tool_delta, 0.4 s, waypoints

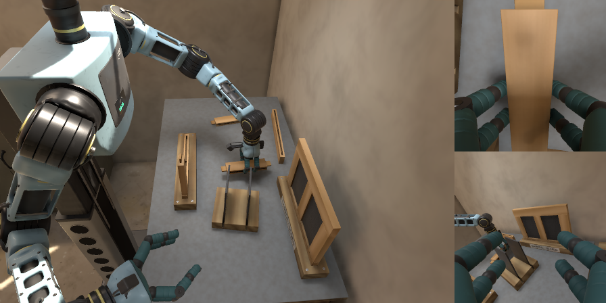R -75 523 231, 75 15 64, 59 30 -75, 59, tips 19 -38 131, 19 38 131, -19 38 131, -19 -38 131. L 107 823 736, 1 100 0, -17 0 99, 37, tips 19 26 130, 19 -27 131, -19 -27 131, -19 26 131. Base. Camera 880, 2 71 70, 100 -3 0

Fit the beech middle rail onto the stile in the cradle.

R500500500500500500501t500500500i500500500m500500500r500500500 L500500496500500500484t500480493i500531488m500531488r500471488 B500500500
